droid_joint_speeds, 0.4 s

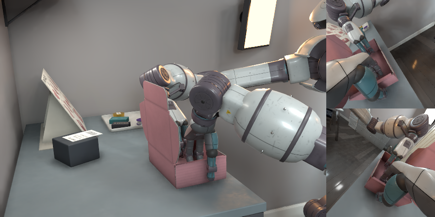R joints 114 25 -70 81 105 -76 -48, 787 55 888, 0 3 -100, -16 99 3, 23, tips 22 39 151, 30 82 154, 6 83 154. L joints 96 47 -43 95 90 -93 -40, 756 249 887, -2 13 -99, -18 97 14, 48, tips 22 -23 153, 30 -89 154, 6 -93 154. Torso joints 290. Base. Camera 1027 1145 1283, -18 -96 -22, -98 19 -5

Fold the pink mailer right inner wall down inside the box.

[-0.04, 0.03, 0.04, -0.01, 0.05, 0.03, -0.05, 0.95, 0.001, 0.012, -0.003, -0.002, -0.012, -0.003, 0.000, -0.008, -0.002, 0.00, 0.00, 0.00, 0.00, 0.00, 0.00, 0.00, 0.56, 0.000, 0.000, 0.000, -0.002, -0.010, 0.003, 0.000, 0.000, 0.000, 0.000, 0.000, 0.000, 0.000]
